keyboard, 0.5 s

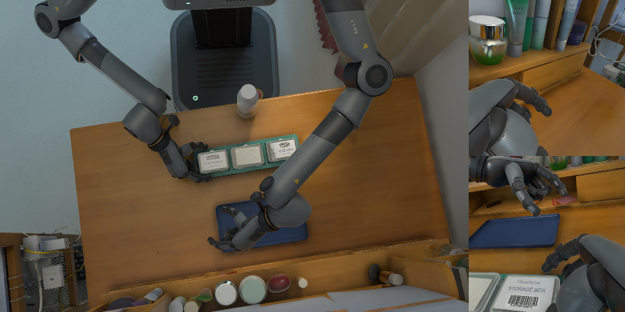R -84 1417 205, 71 69 10, 5 9 -99, 47, tips 17 3 124, 27 89 125, 6 45 70, -13 41 63. L -37 1369 33, -66 70 29, 33 -8 94, 46, tips 17 -4 124, 27 -89 125, 6 -44 75, -13 -40 67. Base. Camera 1449, 0 99 16, 100 0 0

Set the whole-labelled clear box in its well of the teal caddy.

R> d1 r14 x1 middle 0 -1 3 ring 0 0 1 L> x1
